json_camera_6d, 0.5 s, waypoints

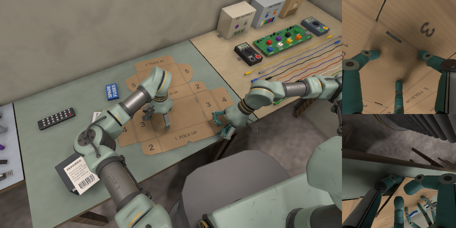R 200 70 838, -45 59 67, -83 0 -56, 10, tips 0 -1 147, 16 9 109, -16 9 108. L -40 13 867, 0 52 85, -100 -7 5, 89, tips 0 52 146, 46 -26 146, -46 -27 146. Base. Camera 763, 1 -52 -85
{"right": {"position": [0.200, 0.070, 0.838], "rotation": [0.334, 0.805, -0.491, -0.829, 0.002, -0.560], "gripper": 0.010, "thumb": [0.000, -0.001, 0.147], "index": [0.016, 0.009, 0.109], "middle": [-0.016, 0.009, 0.108]}, "left": {"position": [-0.040, 0.013, 0.867], "rotation": [-0.089, 0.850, -0.519, -0.996, -0.074, 0.049], "gripper": 0.089, "thumb": [0.000, 0.052, 0.146], "index": [0.046, -0.026, 0.146], "middle": [-0.046, -0.027, 0.146]}, "base": [0.000, 0.000, 0.000]}

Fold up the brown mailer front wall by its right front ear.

{"right": {"position": [0.192, 0.060, 0.827], "rotation": [0.331, 0.739, -0.586, -0.847, -0.040, -0.529], "gripper": 0.010, "thumb": [0.000, 0.002, 0.146], "index": [0.016, 0.010, 0.109], "middle": [-0.016, 0.009, 0.108]}, "left": {"position": [-0.039, 0.019, 0.875], "rotation": [-0.082, 0.851, -0.519, -0.997, -0.073, 0.037], "gripper": 0.091, "thumb": [0.000, 0.053, 0.147], "index": [0.046, -0.035, 0.148], "middle": [-0.044, -0.025, 0.147]}, "base": [0.000, 0.000, 0.000]}
